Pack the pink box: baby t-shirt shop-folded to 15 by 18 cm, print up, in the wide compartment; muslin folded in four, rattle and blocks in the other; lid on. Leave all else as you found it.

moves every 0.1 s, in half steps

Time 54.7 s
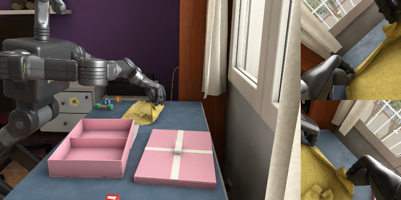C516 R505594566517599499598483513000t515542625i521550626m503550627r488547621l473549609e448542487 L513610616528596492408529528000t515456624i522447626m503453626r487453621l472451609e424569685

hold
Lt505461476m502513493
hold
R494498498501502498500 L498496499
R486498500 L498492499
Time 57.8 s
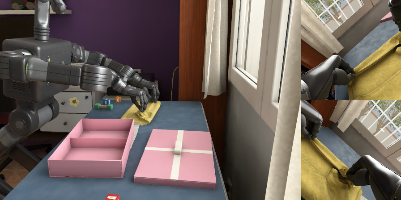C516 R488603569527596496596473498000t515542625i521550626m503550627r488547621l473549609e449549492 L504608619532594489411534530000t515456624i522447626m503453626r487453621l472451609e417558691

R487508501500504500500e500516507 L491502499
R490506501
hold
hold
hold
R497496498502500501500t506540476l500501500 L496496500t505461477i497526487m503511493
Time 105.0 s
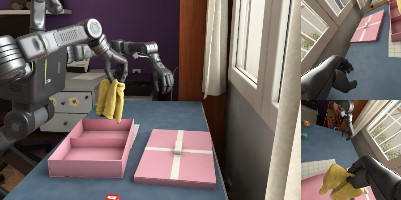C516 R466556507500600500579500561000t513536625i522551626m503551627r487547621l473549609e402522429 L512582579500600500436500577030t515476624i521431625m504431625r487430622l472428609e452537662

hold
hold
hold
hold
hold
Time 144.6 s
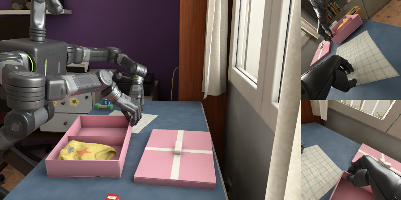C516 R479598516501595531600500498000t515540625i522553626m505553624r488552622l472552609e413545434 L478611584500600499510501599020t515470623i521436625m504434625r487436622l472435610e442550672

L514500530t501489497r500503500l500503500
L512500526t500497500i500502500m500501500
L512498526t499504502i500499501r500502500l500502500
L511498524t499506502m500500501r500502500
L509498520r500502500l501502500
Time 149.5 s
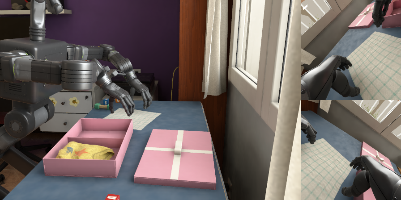C516 R466598542502600507597499476070t515504624i521589625m504590625r488590622l473591608e442541466 L484606593498600495416501555070t515496624i521411626m504411625r487410622l473412610e432546680

R485532524 L498502499
R493526507499502502500l499500500 L498506499502496501500
R497526498 L498510499
R498530496500500500500 L498512496500500500500
R498528499 L497512498
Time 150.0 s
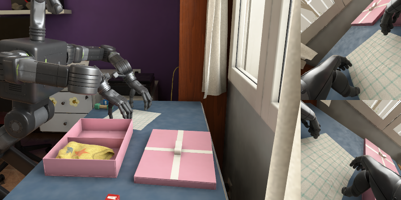C516 R464606545502600505596499473070t515504624i521589625m504590625r488590622l472591608e444546472 L484608593498600495413501549070t515496624i521411626m504411625r487410622l473412610e433547679

R497522501 L497508501
R498512499
L498498499
hold
R498498499
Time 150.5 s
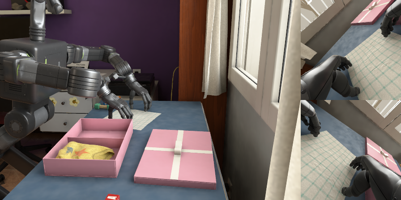C516 R464610545502600505596499473070t515504624i521589625m504590625r488590622l472592608e444548472 L484609593498600495413501549070t515496624i521411626m504411625r487410622l473412610e433548679

hold
L498498499
L499498497
L498498496
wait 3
R500502500 L498502499
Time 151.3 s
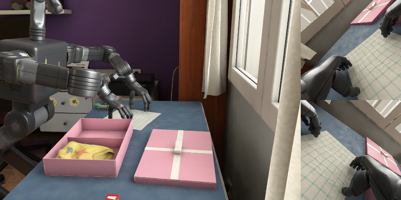C516 R464610545502600505596499473070t515504624i521589625m504590625r488590622l472592608e444548472 L484609593498600495413501549070t515496624i521411626m504411625r487410622l473412610e433548679

R499506502 L498508496
R499508502 L498510496
R500506500 L498508499
R498504499
Lm500499501
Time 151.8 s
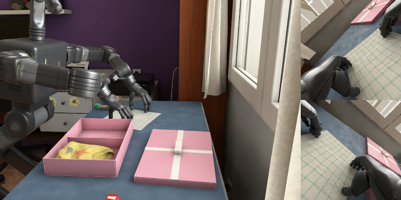C516 R464611546503600505596499473070t515504624i521589625m504589625r488590622l472592608e444549473 L484611593499600495413501549070t515496624i521411626m504411625r487410622l473412610e433549679

R498504499 L498504499
Lm500499501
Rt500504500i500496500m500497500r500498500l500495501 Lt500495501i500502500m500502501r500502500l499500500
Rt500506500i500493500m500495500r500496500l500493501 Lt500493501i500504500m500505501r500504500l499502500
Rr500496500l500493500 Lt500494500m500505500r500504500l500501499
Rt500506500i500494500m500495500r500495500l500495500 Lt500496500i500504500m500505500r500505500l500499499
Rt500506500i500494500m500495500r500495500l500495500 Lt500496500i500504500m500505500r500505500
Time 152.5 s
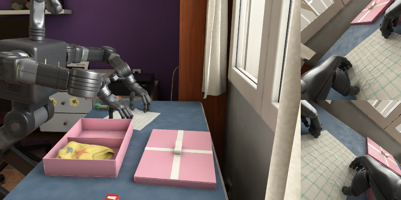C516 R464611546502600505596499473061t515507624i521582625m504585625r488585622l472583609e444549473 L484611593499600495413501549062t515493624i521415626m504416625r487415622l474417611e433549679

Rt500506500r500495500l500494500 Lt500495500i500504500m500505500r500505500l499497498
Rt500506500i500495500m500496500r500495500 Li500505500m500505500r500505500l499492498
Rt500506500i500495500m500496500r500495500l500495500 Li500505500m500505500r500505500
Rm500496501r500495500l500495500 Lt500495500i500505500m500505500r500505500
Rt500505500i500496500m500496501r500495500l500495500 Lt500495500i500505500r500505500
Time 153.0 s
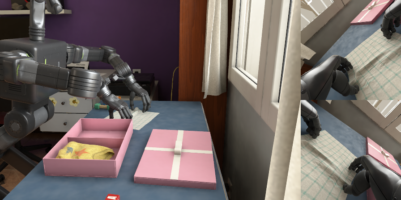C516 R464611546502600505596499473049t515512624i521573625m504580625r488577622l472575609e444549473 L484611593498600495413501549053t515490624i521422626m504422625r487423622l473410609e433549679

Rt500505500i500496500m500496500r500494500l500495500 Lt500495500i500505500m500504501r500506500
Rt500505500m500496500r500494500l500495500 Lt500495500i500506500m500504501r500506500
Rt500505500i500496500m500496500r500494500l500495500 Lt500495500i500506500m500504500r500506500
Rt500505500i500496500m500496500r500494500l500495500 Lt500495500i500506500m500505500r500506500
Rt500505500m500496500r500494500l500495500 Lt500495500i500506500m500505500r500506500
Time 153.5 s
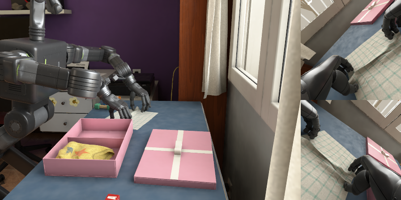C516 R464611546502600505596499473039t515517624i521568625m504574625r488568622l472567609e444549473 L484611593498600495413501549041t514486624i521431626m504428625r487432622l472409609e433549679

Rt500505500i500496500m500496500r500494500l500495500 Lt501495500i500506500m500504500r500506500
Rt500506500r500494500l500495500 Lt501495500i500506500m500504500r500506500
Rt500506500i500496500m500496501r500494500l500495500 Lt500494500i500506500m500504501r500506500
Rt500506500i500496500r500494500l500495500 Li500506500m500504501r500506500
Rt500506500i500496500m500496500r500494499l500495500 Lt500494500i500507499m500504500r500506499
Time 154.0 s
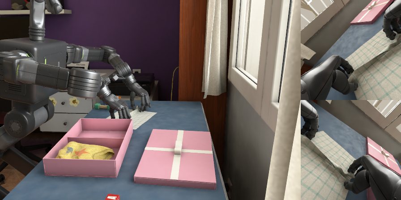C516 R464611546502600505596500473028t515522624i521562625m504568625r488559622l472559609e444549472 L484611593498600495413501549029t515481624i521440626m504435625r488441622l472410609e433549679

Rt500506500i500496500m500496500r500494499l500495500 Lt500494500i500507500m500505500r500506499
Rt500506500i500496500m500496500r500494500l500495500 Lt500494500i500506500m500505500r500506500
Rt500507500i500496500m500496500r500495500l500495500 Lt501493500i500506500m500505500
Rt500507500i500496500m500496500r500495500l500495500 Lt501493499i500507498m500505500r500505500
Rt500508499i500496500m500496500r500495500 Lt501493499m500505500r500505500
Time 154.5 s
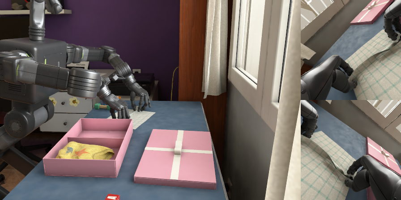C516 R464611546502600505596500473016t515528625i521556625m504562625r488550622l472551609e444549472 L484611593498600495413501549014t515476625i521450625m504442625r488449622l472409609e433549679

Rt500508499i500495500m500496500 Lt500494500m500505500
Rt500507500i500495500m500496500 Lm500504500
Rt499505500i500495499m499496500 Lt500495500m500504500
Rt499506500i500495499m499496500 Lt500494500m500504500
Rt499507500m500496500 Lt500494500m500504501
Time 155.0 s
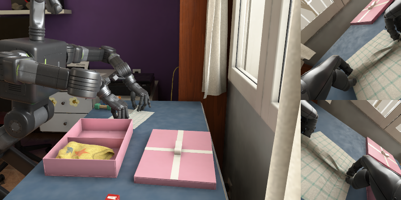C516 R464611546502600505596499473004t515535625i521550625m504556625r488547622l472549609e444549472 L484611593498600495413501549003t515469625i521453624m504449625r488453622l472409609e433549679

Rt500502499m500495500 Lt500494500m500504500
Rm500495500 Lt500493500i500497501
Rm500494500 Lt500496499i500498501m500501500
Rm500495500 Lt502481493i499507497m500505497l500501500
Rt500511497i499495498m500499499 Lt504467485i498517492m501510495
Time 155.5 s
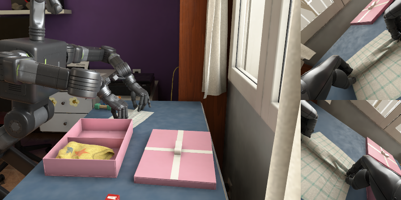C516 R465611546502600505596499473001t515533625i521549625m504549625r488547622l472549609e444549472 L484611592498600495413501550000t515465625i521451625m504452625r488453622l472410609e433549679

Rt502527490i498487494m501496497 Lt506458477i498523488m502512493l500502501
Rt505540481i497480490m501492495 Ll500503501
Rt506543477i497477488m501490494
Rm501489494 Ll500501500
Rt506543476i496476487
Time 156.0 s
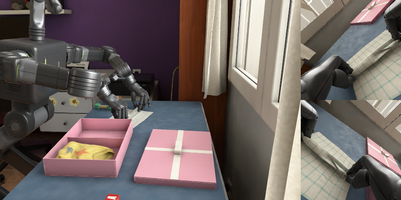C516 R464611546502600505596499473000t515535625i521549625m504551625r488547622l472549609e444549472 L484611592498600495413501550000t516463624i521450626m503457623r488453622l472414610e433549679

Rm501488494
Lt505460477i497525487l500501500
Ri496476487
hold
Ll500501500
hold
hold
hold
Ll500501500
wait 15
R498500499 L499498502
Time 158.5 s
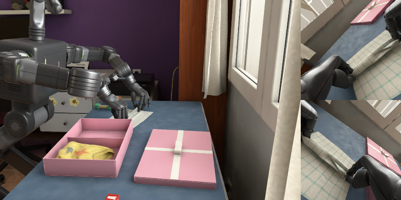C516 R464611546503600505596499473000t516536625i522549625m507551625r488547622l472549609e444549472 L484611592498600495413501549000t516463624i521450626m503457623r488453622l472416610e433549679

R498494499 L499492502
R499486497 L500484500
R502476497 L501476498m502508496
R505470496 L507468497e506484499
R510466495 L511466497e507484497
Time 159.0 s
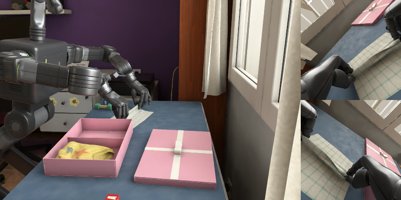C516 R465607546502600505596499473000t516536625i522549625m507551626r488547622l472549609e444547472 L485607593498600495413501549000t516462624i522450626m504457624r488453622l472416610e433547679

R516462493 L517462496e509486494
R520460494 L522460495m501508495e510486495
R525462494 L527460495
R529462495 L531462496
R533460492 L534460495
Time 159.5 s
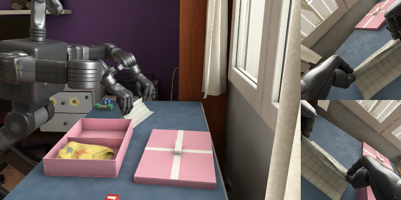C516 R472597545502600505596499473000t516536625i522549625m507551626r488547622l472549609e444541470 L491597592498600495413501549000t516462624i522450626m505456624r488453622l472416610e436543677

R534464491 L535464494
R534466491 L535466494
R534470491 L535470494
R533474492 L535472494
R530476493 L532476494
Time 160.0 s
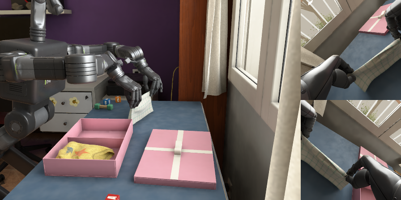C516 R481589543502600505596499473000t516536625i522549625m507551626r488547622l472549609e443536469 L501589590498600495413501549000t516462624i522450626m505456624r488453622l472416610e441541673

R528478494 L528478494
R523480493 L522480495
R515484495 L515484495
R508488495 L509488496
L504492498
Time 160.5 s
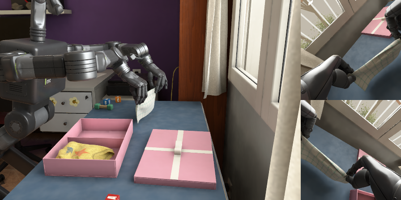C516 R487585542502600505596499473000t516536625i522549625m507551626r488547622l472549609e443534469 L506585589498600495413501549000t516462624i522450626m505456624r488453622l472416610e444540671

hold
hold
hold
R498498499
hold
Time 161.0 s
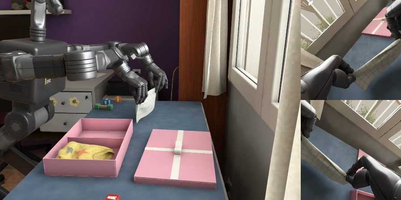C516 R487585542502600505596499473000t516536625i522549625m507551626r488547622l472549609e443533469 L507585589498600495413501549000t516462624i522450626m505456624r488453622l472416610e444540671

hold
hold
hold
hold
hold
